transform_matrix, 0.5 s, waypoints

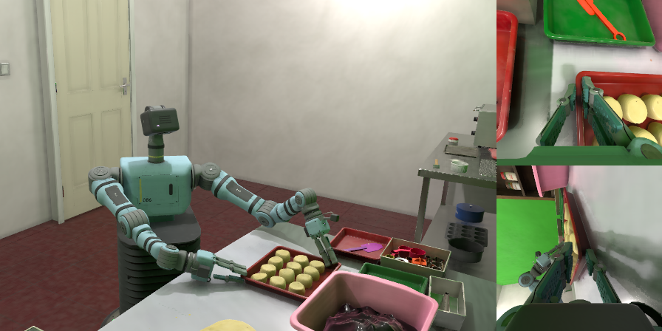R 571 205 30, 21 95 -25, -5 -25 -97, 23. L 537 541 32, 56 25 -79, 65 -73 23, 10. Camera 1887 -175 781, -92 28 -27, 27 96 4
right matrix: 0.977 -0.050 0.207 0.571 -0.213 -0.246 0.946 0.205 0.003 -0.968 -0.251 0.030; gripper: 0.023
left matrix: 0.520 0.646 0.559 0.537 0.638 -0.729 0.248 0.541 0.568 0.227 -0.791 0.032; gripper: 0.010

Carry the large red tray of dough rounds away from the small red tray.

right matrix: 0.977 -0.051 0.208 0.573 -0.214 -0.247 0.945 0.205 0.004 -0.968 -0.252 0.030; gripper: 0.000
left matrix: 0.529 0.646 0.550 0.538 0.638 -0.730 0.244 0.541 0.559 0.222 -0.799 0.031; gripper: 0.000
